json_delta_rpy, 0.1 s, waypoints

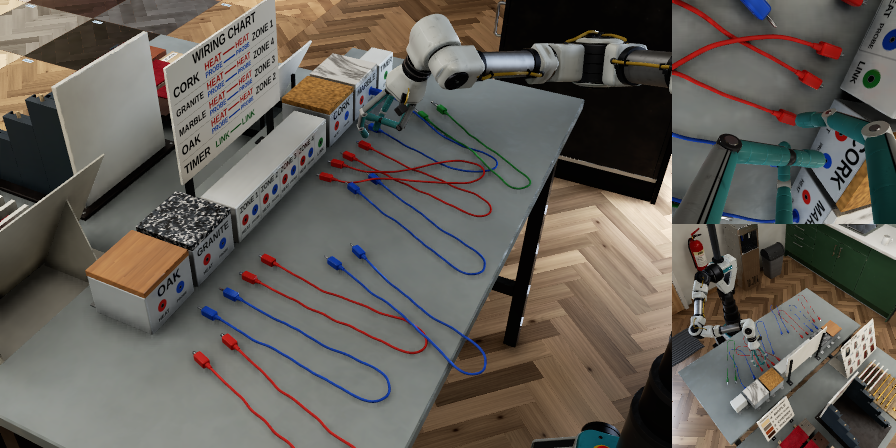R 707 -315 49, 43 -15 -89, 84 -29 45, 39, tips 0 37 173, 18 10 199, -17 10 199. Base. Camera 284 1056 936, 27 -73 -62, -94 -35 0

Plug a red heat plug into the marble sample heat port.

{"arm": {"position": {"x": -0.1, "y": -0.5, "z": -31.5}, "rotation": {"roll": 0.0, "pitch": -0.1, "yaw": 0.5}, "thumb": {"thumb_x": 0.0, "thumb_y": 0.2, "thumb_z": -0.8}, "index": {"index_x": 0.1, "index_y": 0.2, "index_z": 0.1}, "middle": {"middle_x": -0.4, "middle_y": -0.5, "middle_z": 0.1}}, "base": {"forward": 0.2, "left": 0.2, "turn_left": 0.0}}
